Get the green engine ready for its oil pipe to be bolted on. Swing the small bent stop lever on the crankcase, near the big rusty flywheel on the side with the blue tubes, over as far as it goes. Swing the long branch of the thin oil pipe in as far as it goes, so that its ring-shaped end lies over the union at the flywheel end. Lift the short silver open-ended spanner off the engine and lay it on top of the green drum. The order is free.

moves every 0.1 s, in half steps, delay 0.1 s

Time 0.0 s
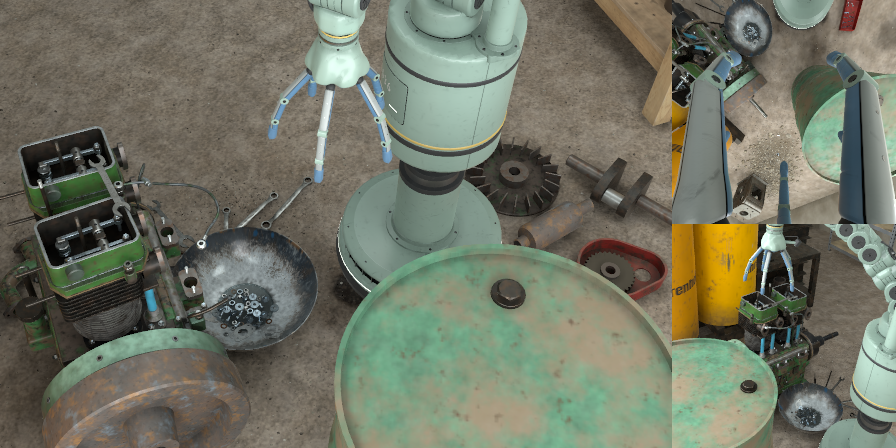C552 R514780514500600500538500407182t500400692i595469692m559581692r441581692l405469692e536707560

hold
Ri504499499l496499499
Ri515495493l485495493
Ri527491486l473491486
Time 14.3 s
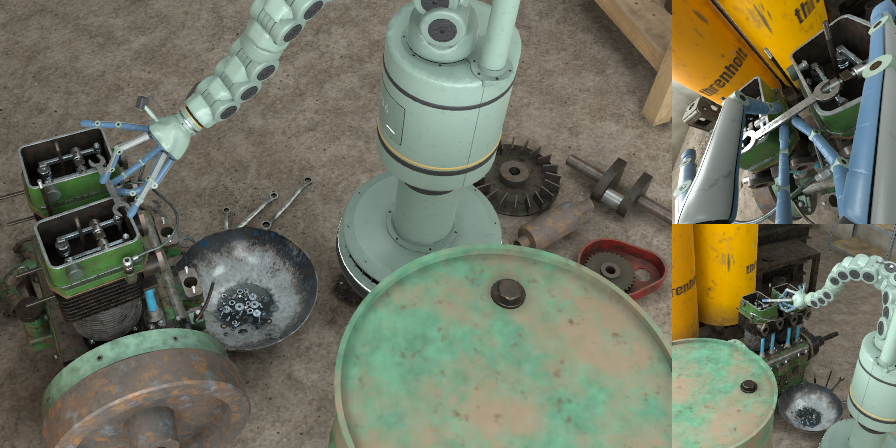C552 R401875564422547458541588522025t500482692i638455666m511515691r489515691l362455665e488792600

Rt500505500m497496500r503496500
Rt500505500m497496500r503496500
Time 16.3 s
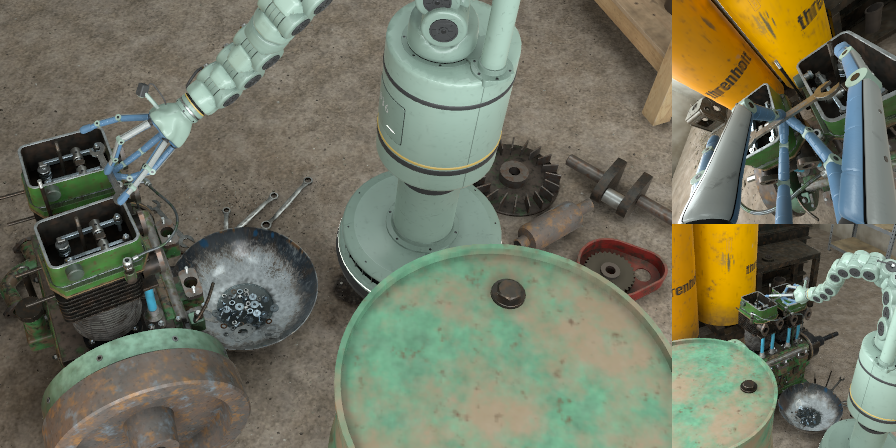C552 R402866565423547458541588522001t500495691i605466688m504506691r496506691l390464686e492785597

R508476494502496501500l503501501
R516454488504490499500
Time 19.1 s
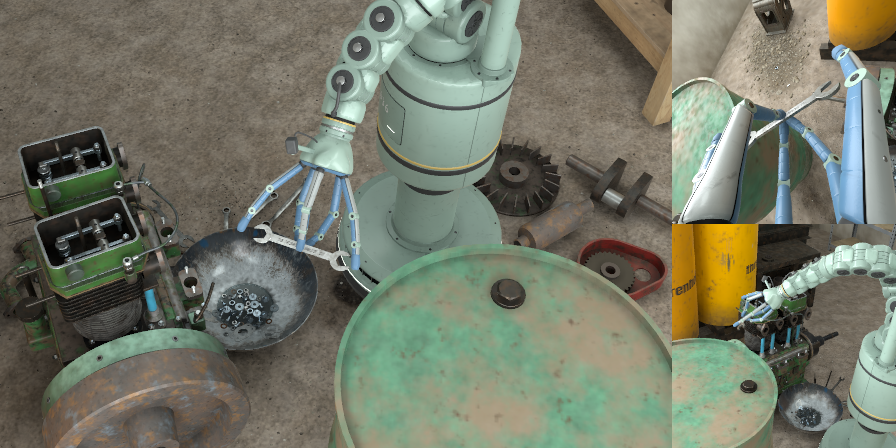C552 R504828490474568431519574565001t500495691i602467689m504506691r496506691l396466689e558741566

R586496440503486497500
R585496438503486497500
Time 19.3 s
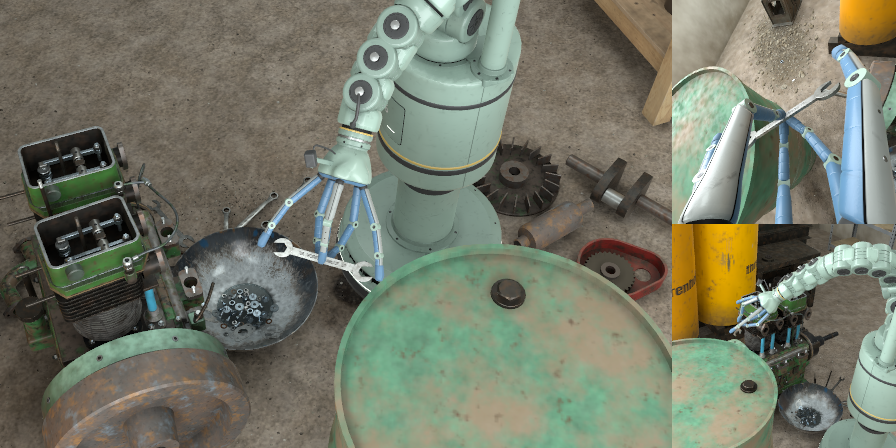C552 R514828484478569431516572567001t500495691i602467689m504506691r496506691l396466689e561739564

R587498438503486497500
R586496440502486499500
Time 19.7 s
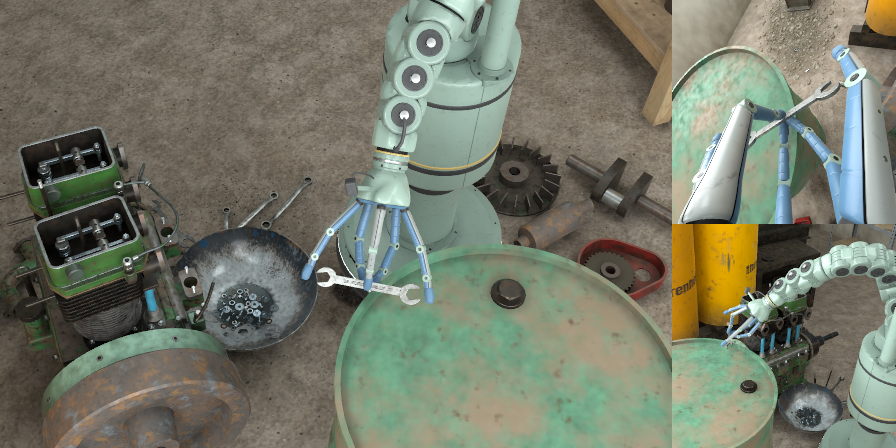C552 R533827471486571431511570571001t500495691i602467689m504506691r496506691l396466689e566738559

R587498438503486497500
R584502440501486496500
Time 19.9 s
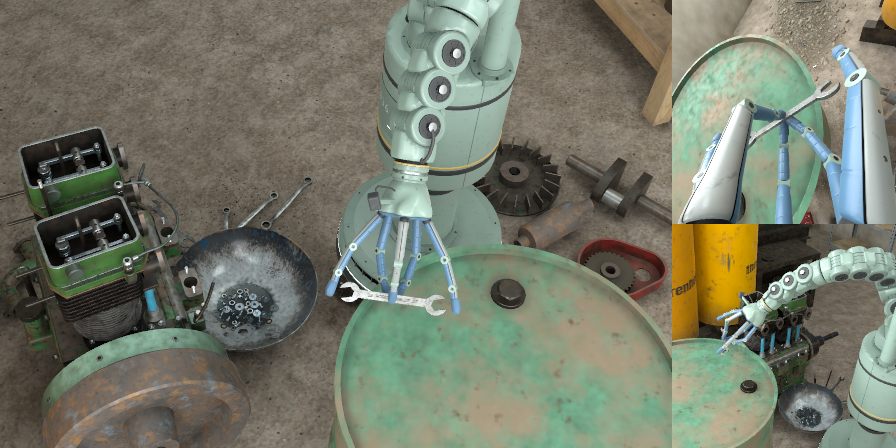C552 R540827466489572432508569572001t500495691i602467689m504506691r496506691l396466689e570741556

R580514447502488494500
R569526452501490496500
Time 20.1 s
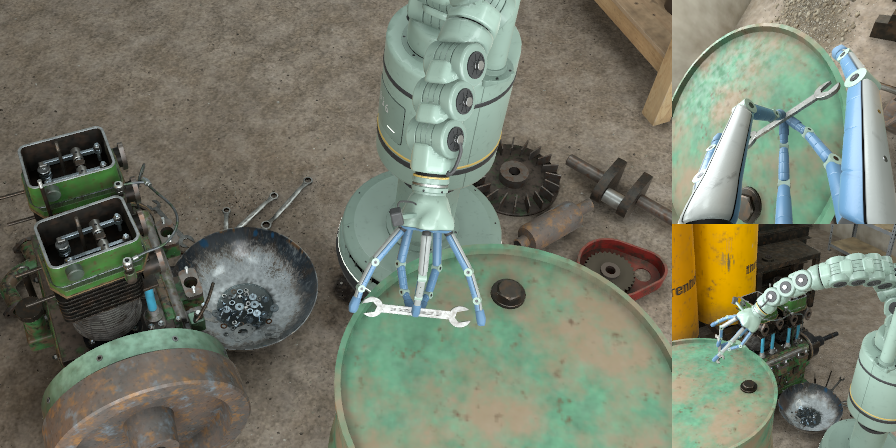C552 R552828458494574433504567574001t500495691i602467689m504506691r496506691l396466689e574744554

R556538459
R546544467
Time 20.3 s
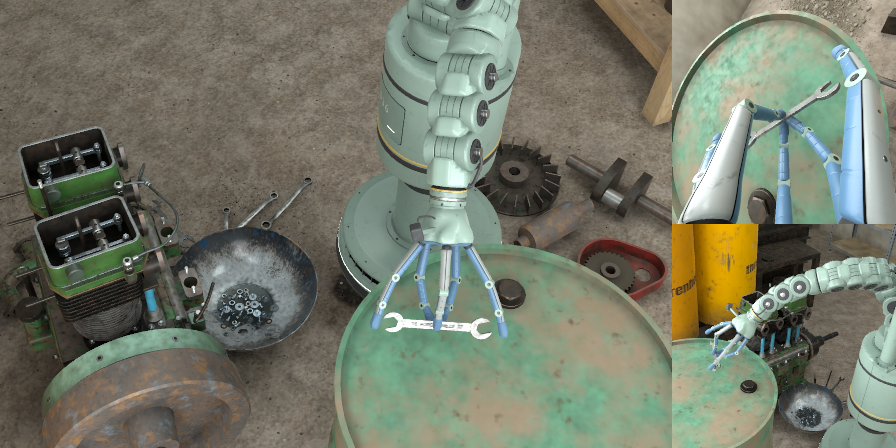C552 R558829454496575434503566575001t500495691i602467689m504506691r496506691l396466689e575748551

R528540480
R513534491
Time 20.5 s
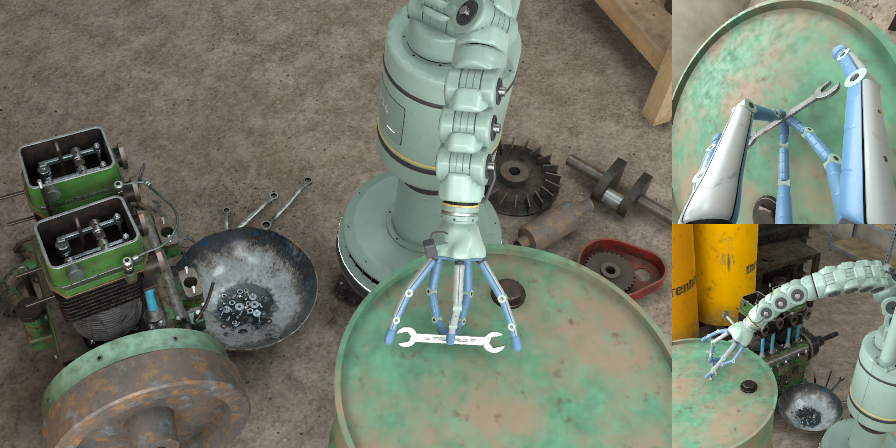C552 R565834450497575434502566575001t500495691i602467689m504506691r496506691l396466689e575752548

R503520497
hold
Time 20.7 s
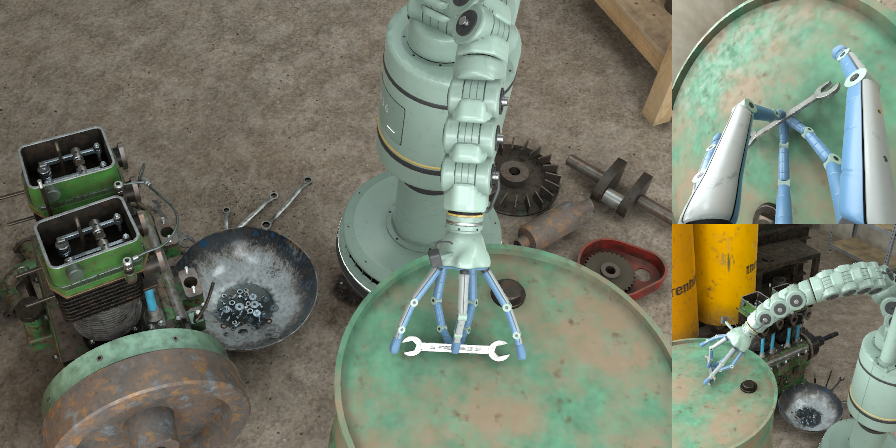C552 R566838448497575433502567575001t500495691i602467689m504506691r496506691l396466689e575755547

R500500500
hold
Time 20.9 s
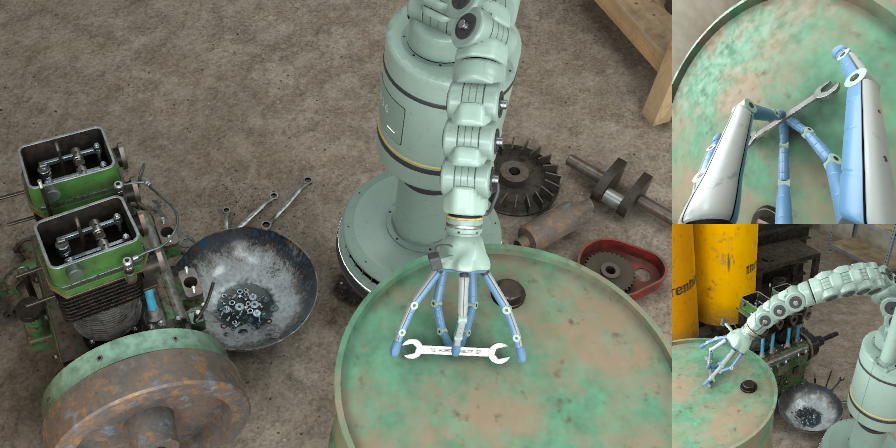C552 R566839448498574433502567574001t500495691i602467689m504506691r496506691l396466689e575756546

hold
R500498500e502492499
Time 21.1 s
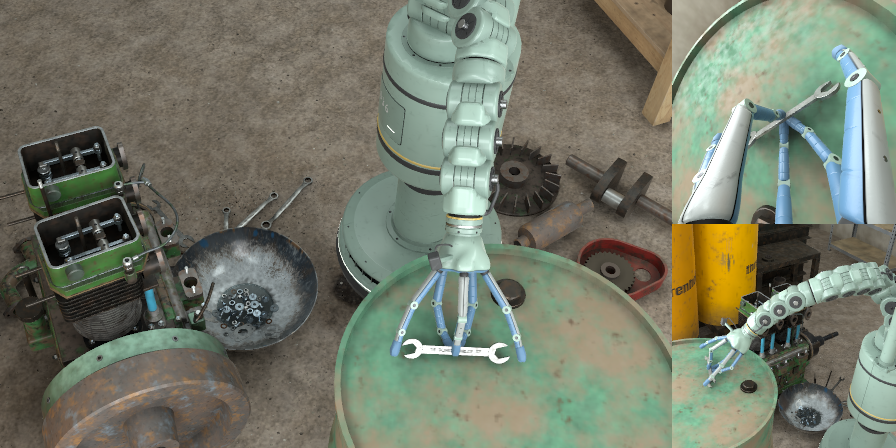C552 R566839448498574433502567574001t500495691i602467689m504506691r496506691l396466689e575756546

Re502488492
R500500500
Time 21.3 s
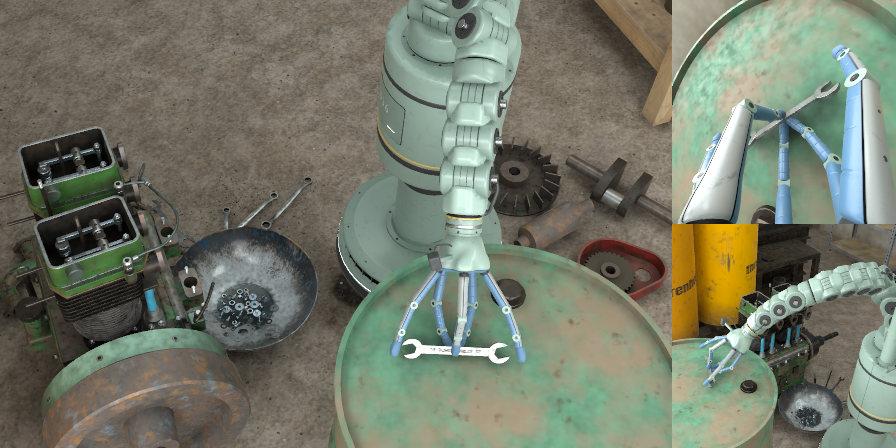C552 R566839448498574433502567574001t500495691i602467689m504506691r496506691l396466689e575755546

Re502488492
hold
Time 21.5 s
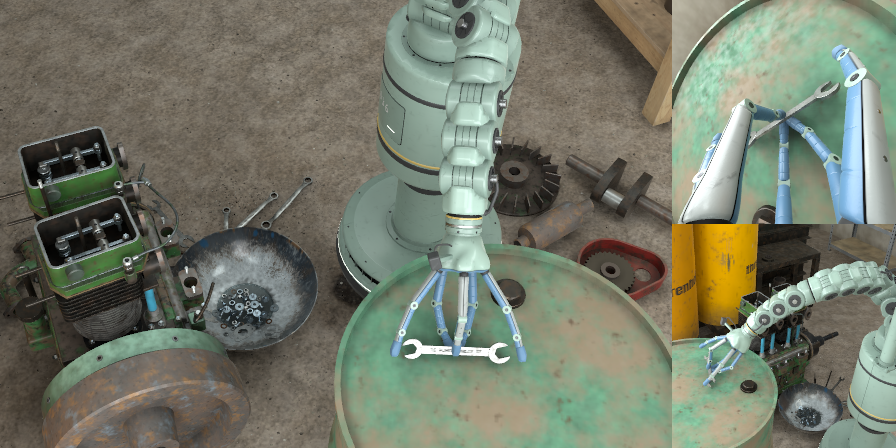C552 R566839448498574433502567574001t500495691i602467689m504506691r496506691l396466689e575754546

R499502502
R498500501t500510495m494492496r506492496e495488497
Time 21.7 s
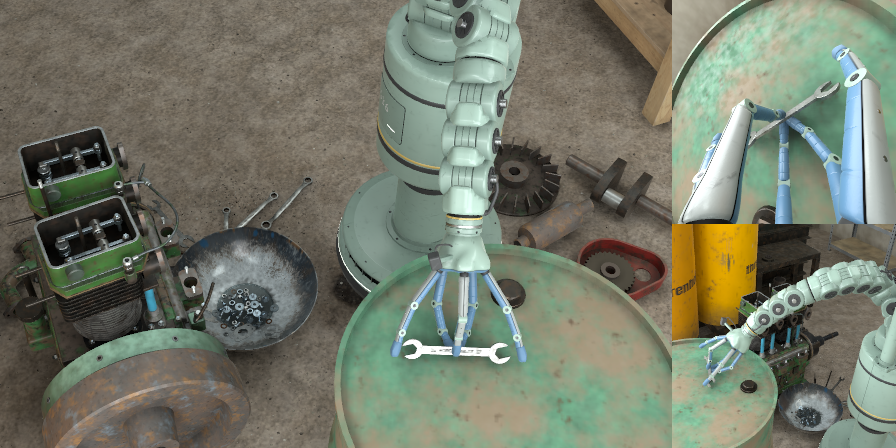C552 R566839448498574433502567574001t500495691i602467689m504506691r496506691l396466689e575753545

Rt500499500m500500501r500500501
Rm501501500r499501500
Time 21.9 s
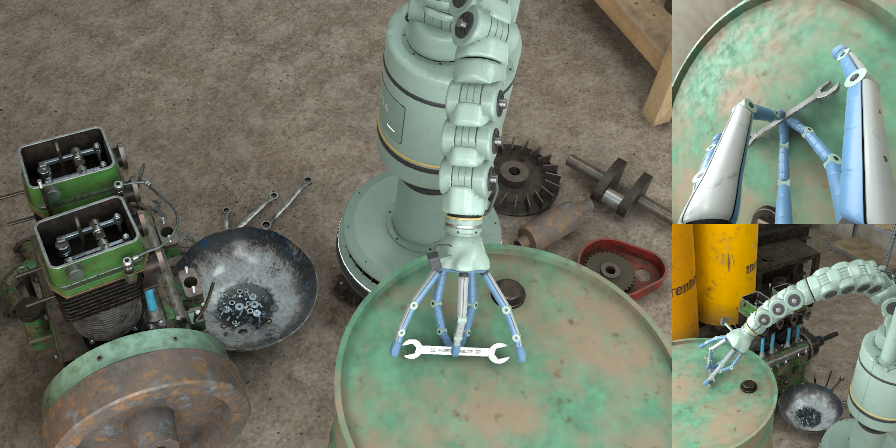C552 R566839448498574433502567574001t500494691i602467689m504506691r496506691l396466689e575752544

R502502501t500499500
R502498501t500499500m501501499r499501499
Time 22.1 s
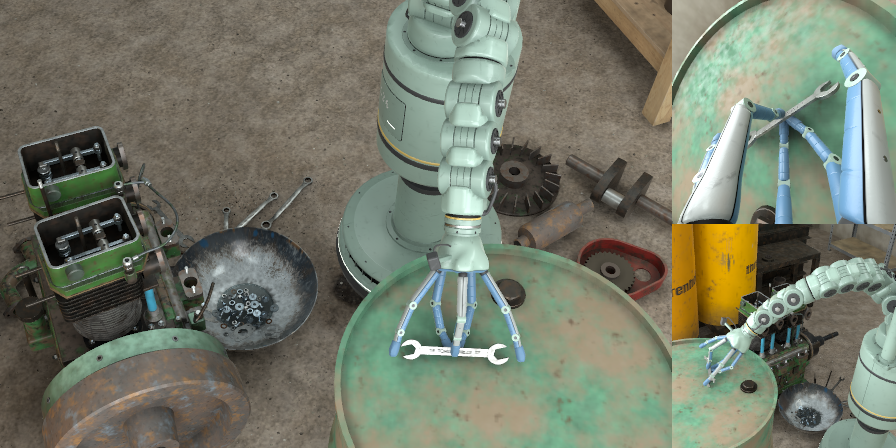C552 R566839448498575433502567575005t500493691i602467689m505507692r495507692l396466689e575752544

Rt500498499m501502499r499502499
Rt500492500i515495492m505507500r495507500l486495492
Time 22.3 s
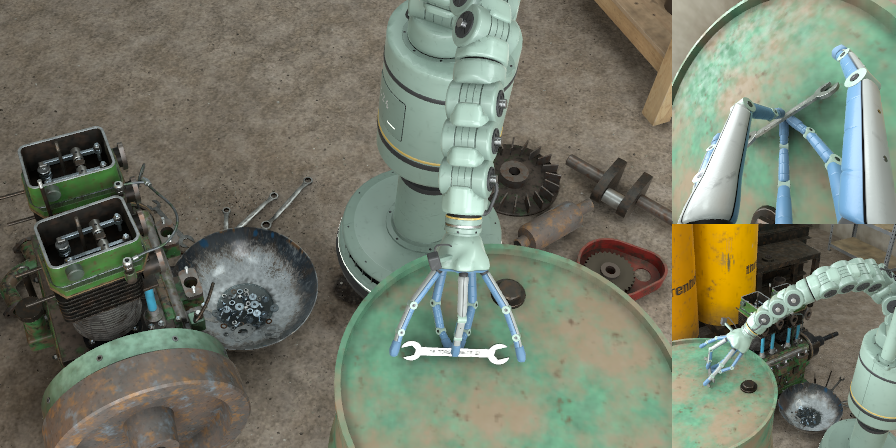C552 R566839448498574433502567574006t500492691i602467689m506508692r494508692l396466689e575752544

Rt500488500i520494489m507509500r493509500l480494488
Ri520494488m505507500r495507500l475492483
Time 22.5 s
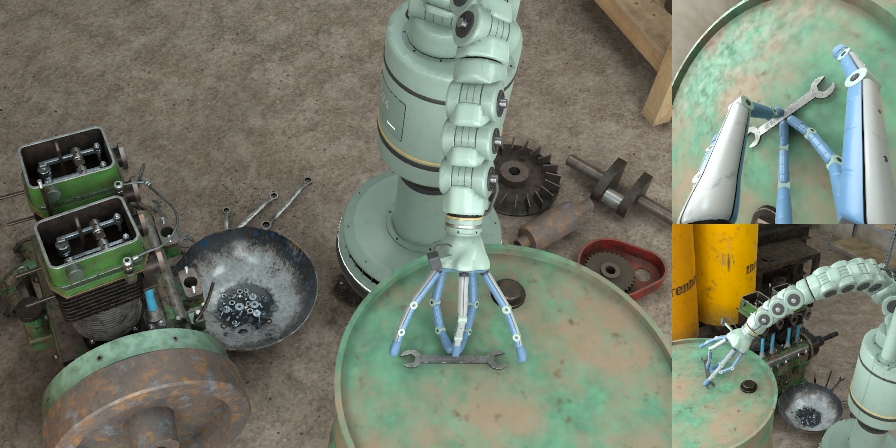C552 R566839448498574433502567574013t500489691i607465687m508511691r492511691l393465687e575752544

Rt500495500i517494488l482494487
Ri514495489l488496490
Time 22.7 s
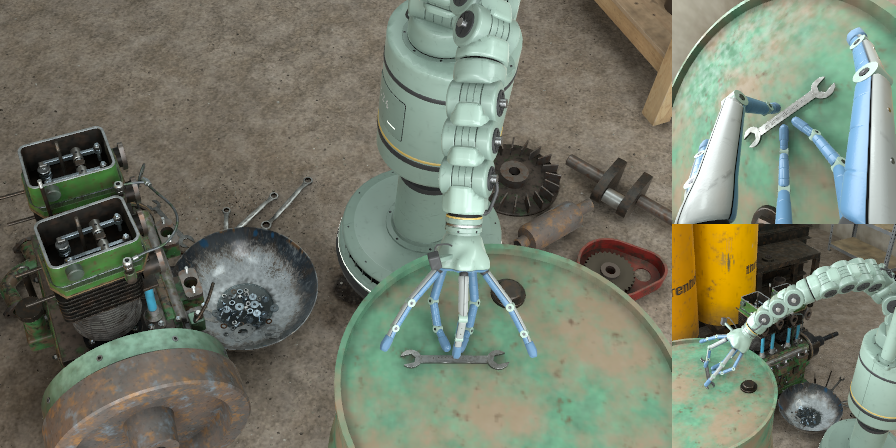C552 R566839448498574433502567574026t500480691i622460678m511515691r489515691l376460677e575752544

Ri510497492r498503501l494498495
R499500502i506498495m502503501l496499497
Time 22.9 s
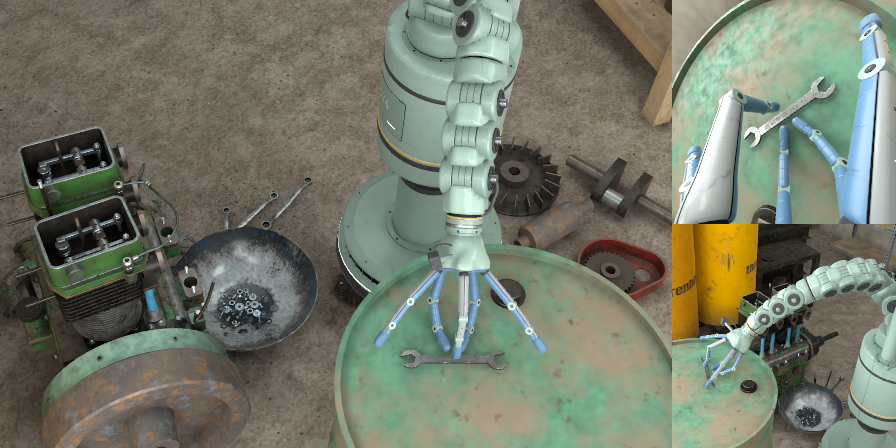C552 R566839448498574433502567574027t500479691i632457671m511516691r489516690l366456669e575752544

hold
R501496504m502503502r498503502
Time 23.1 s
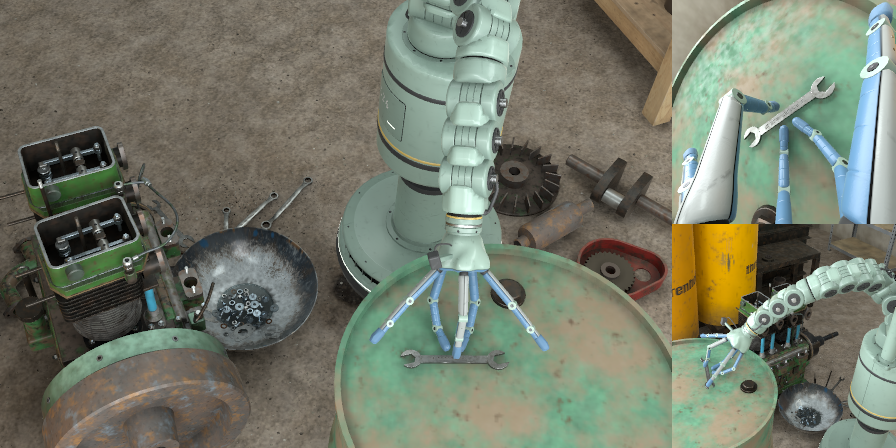C552 R566839448498574433502567574028t500479691i638455666m512516691r488516691l362455666e575751544

R501494504l498500498
R500492506r498502501
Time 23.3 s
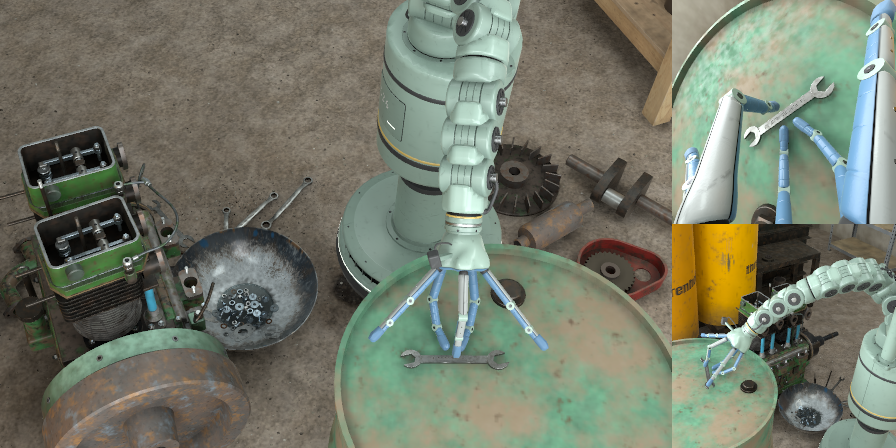C552 R566838449498574433502567574030t500479691i638455666m513517691r488517691l364456667e575751545

R499490510m500499499r500499499
R500484516l496499496
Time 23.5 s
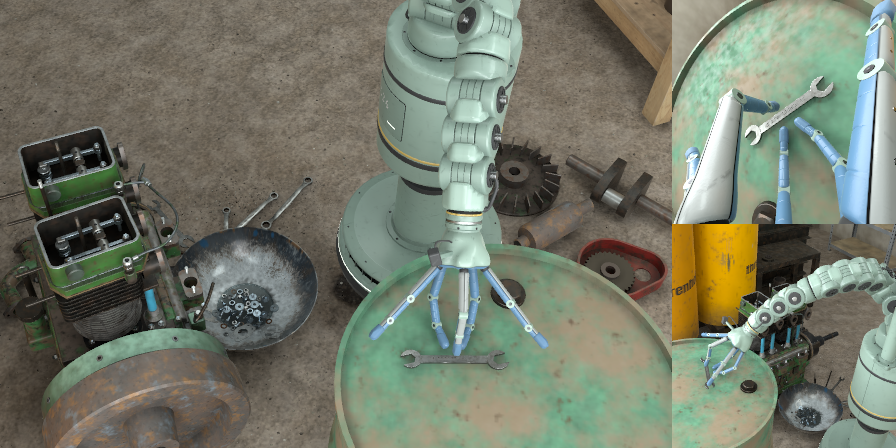C552 R566838449498574433502567574033t500479691i638455666m514519693r486519692l364456668e576750545

R500478525m499499499
R500466531
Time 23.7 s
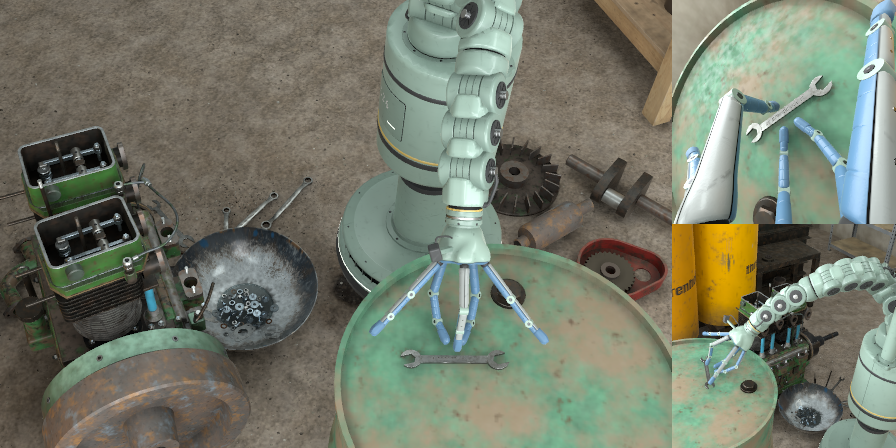C552 R566836451498574433502567574031t500479691i638455666m513518692r487518692l364456668e577749546

R502450538e502452538
R501442542e501448544
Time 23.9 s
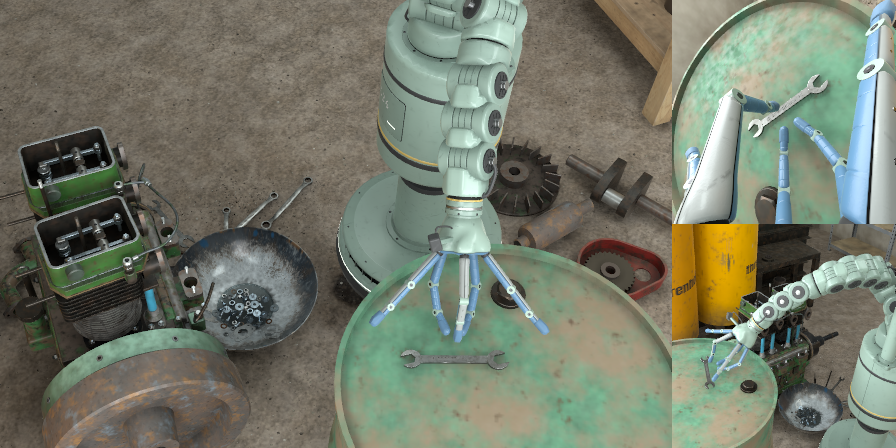C552 R567832454498574433502567574031t500479691i638455666m513518691r487518691l364456668e578745549

R502438540
R498444531
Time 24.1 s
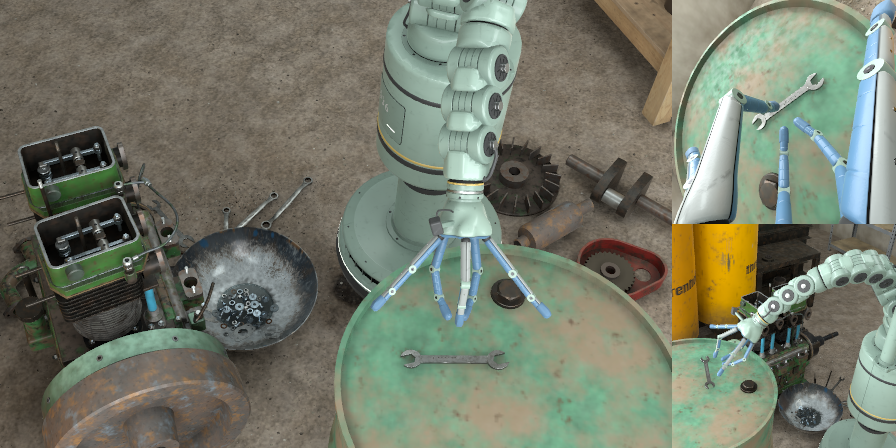C552 R567827458499574433502567574031t500479691i638455666m513518691r487518691l364456668e577739554

R498460522
R498476514
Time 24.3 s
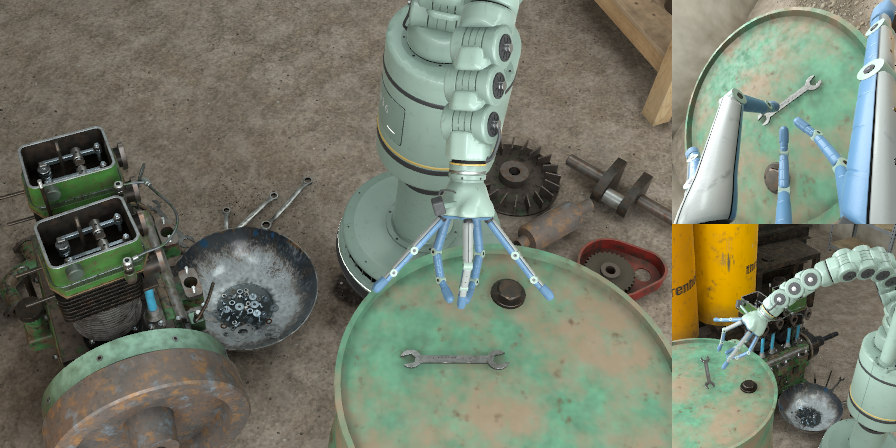C552 R567821461499574432502568574031t500479691i638455666m513518691r487518691l364456668e579735558

hold
R499498502
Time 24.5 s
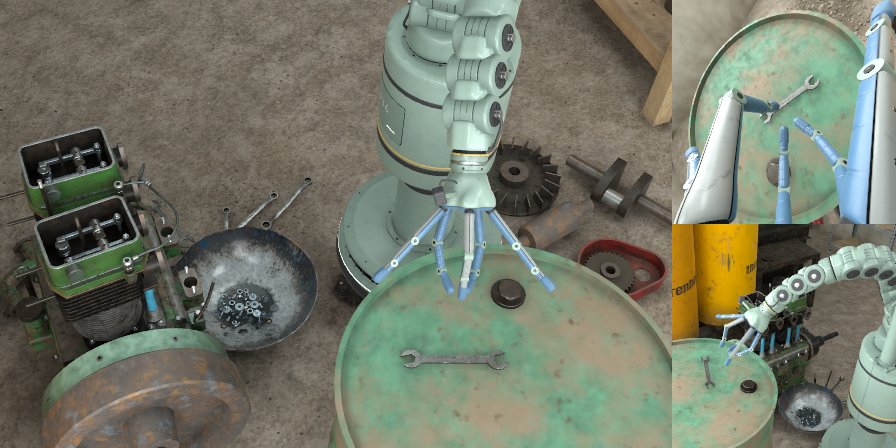C552 R567817464498574433502567574031t500479691i638455666m513518691r487518691l364456668e580733560

hold
hold
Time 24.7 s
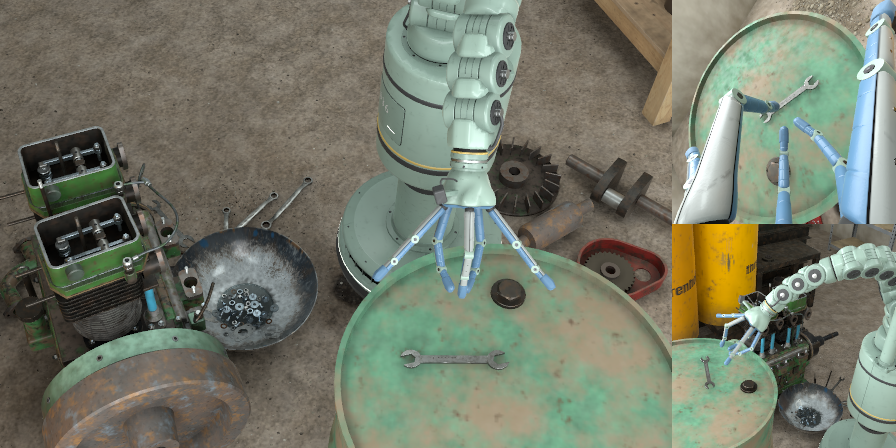C552 R567817464498574433502567574031t500479691i638455666m513518691r487518691l364456668e580733560

hold
hold
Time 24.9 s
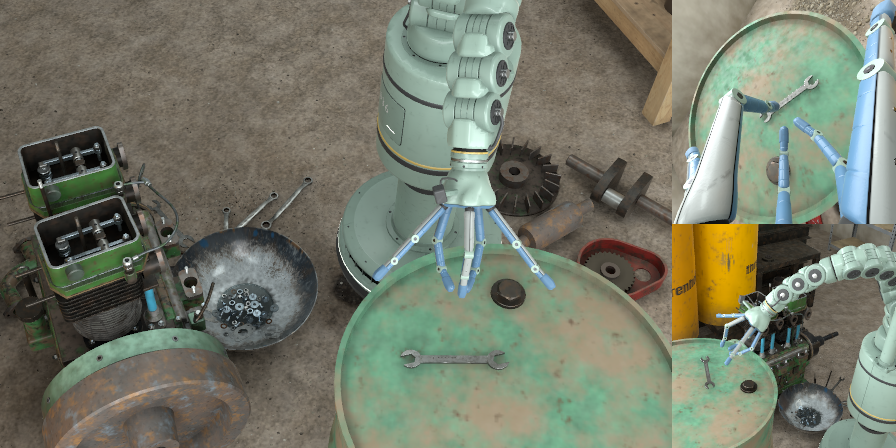C552 R567817464498574433502567574031t500479691i638455666m513518691r487518691l364456668e580733561

hold
hold
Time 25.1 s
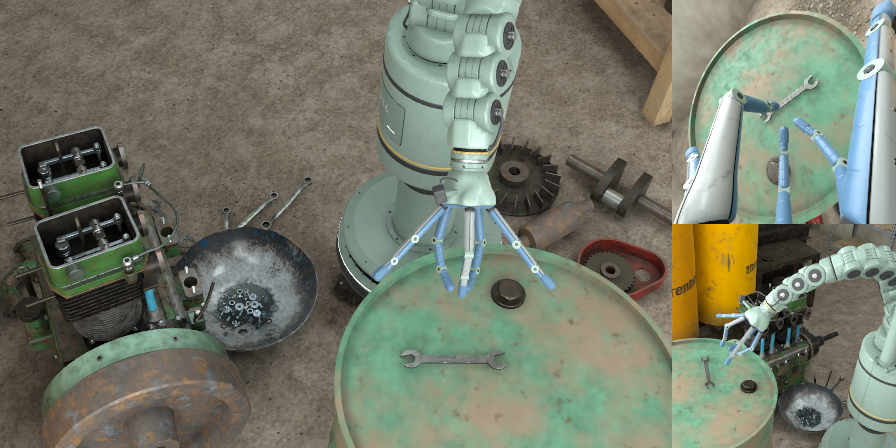C552 R567817464498574433502567574031t500479691i638455666m513518691r487518691l364456668e580733561

hold
hold
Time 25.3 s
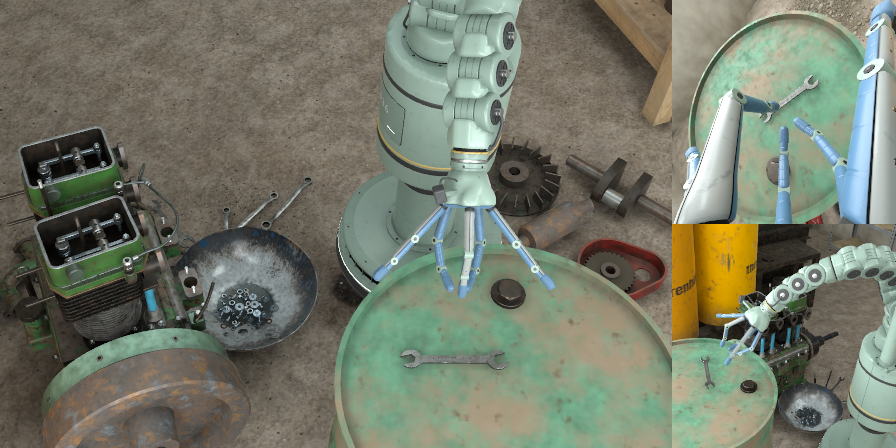C552 R567817464498574433502567574031t500479691i638455666m513518691r487518691l364456668e580733561

done
